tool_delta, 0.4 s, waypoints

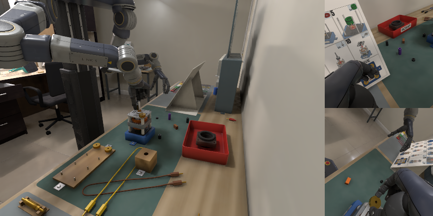R -108 266 664, 0 100 0, 19 0 98, 11, tips 15 28 125, 15 63 126, 7 43 74, -10 40 66, -21 39 59. L -24 300 1014, -24 91 -35, -82 0 57, 95, tips 15 8 124, 21 -101 126, 4 -102 125, -13 -102 121, -28 -100 105. Base. Camera 1202, 1 39 92, 100 -2 0

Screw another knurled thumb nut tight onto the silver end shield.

R501499502500500499489t501511497i502488496m500500497r500500497l500500497 L500500500500500500499t500500500m500500500r500500500l500499500 B500500500
